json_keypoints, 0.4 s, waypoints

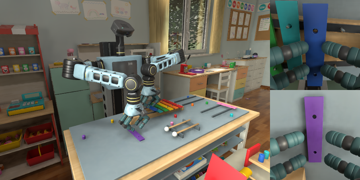R 539 -179 33, 0 0 -100, 0 -100 0, 25, tips 19 -20 109, 19 20 109, -19 21 109, -19 -20 109. L 414 -8 56, 1 0 -100, 1 -100 0, 15, tips 19 15 109, 19 -16 109, -19 -15 109, -19 16 109. Base. Camera 1058 -470 390, -83 48 -27, 51 86 -4
{"right": {"points": [539.2, -179.1, 152.8, 539.1, -156.7, 32.8, 539.2, -201.3, 32.8], "thumb": [18.6, -20.4, 109.1], "index": [18.6, 20.4, 109.4], "middle": [-18.6, 20.5, 109.4], "ring": [-18.6, -20.3, 109.2]}, "left": {"points": [413.1, -7.9, 175.9, 414.1, -25.4, 55.9, 413.8, 9.3, 55.9], "thumb": [18.6, 15.4, 109.0], "index": [18.6, -15.5, 109.1], "middle": [-18.6, -15.4, 109.1], "ring": [-18.6, 15.5, 108.9]}, "base": [0.0, 0.0, 0.000]}

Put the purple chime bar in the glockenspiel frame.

{"right": {"points": [539.3, -179.3, 126.6, 539.0, -157.1, 6.6, 539.0, -201.5, 6.6], "thumb": [18.6, -20.4, 109.0], "index": [18.6, 20.5, 109.3], "middle": [-18.6, 20.6, 109.3], "ring": [-18.6, -20.3, 109.1]}, "left": {"points": [413.3, -7.7, 160.6, 413.4, -17.5, 40.6, 413.3, 2.5, 40.7], "thumb": [18.6, 8.4, 104.9], "index": [18.6, -4.7, 102.0], "middle": [-18.6, -4.5, 102.1], "ring": [-18.6, 5.5, 101.9]}}
